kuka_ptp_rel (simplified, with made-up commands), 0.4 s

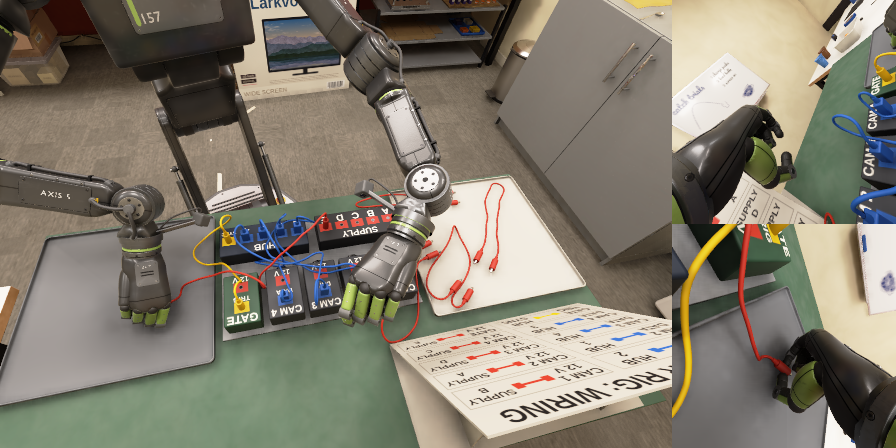R joints 50 43 -85 102 12 -81 65, 480 -247 2, 0 -42 -91, 100 -1 0, 4, tips 17 31 106, 19 57 107, 7 44 73, -10 40 65, -22 39 59. L joints 63 18 -56 40 118 -43 -88, 704 74 147, 41 -35 -84, -29 82 -49, 13, tips 17 -27 107, 17 -67 108, 6 -43 75, -10 -40 66, -21 -39 60. Torso joints 430. Base. Camera 812 -50 625, -48 29 -82, 46 89 5

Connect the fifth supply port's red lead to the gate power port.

R: PTP_REL {A1 1.31, A2 0.34, A3 -0.74, A4 1.01, A5 0.95, A6 -0.71, A7 0.23}
R: GRIP(0.2)
R: SET_thumb({thumb_x 0.0, thumb_y 3.5, thumb_z -1.1})
R: SET_index({index_x -0.1, index_y -3.5, index_z -2.1})
R: SET_middle({middle_x 0.1, middle_y 0.1, middle_z -2.2})
R: SET_ring({ring_x 0.0, ring_y -0.5, ring_z -2.7})
R: SET_little({little_x 1.5, little_y 1.0, little_z -2.5})
L: PTP_REL {A1 -0.07, A2 -0.06, A3 0.07, A4 -0.14, A5 0.05, A6 -0.02, A7 -0.19}
L: GRIP(13.2)
SET_torso({t1 0.9})
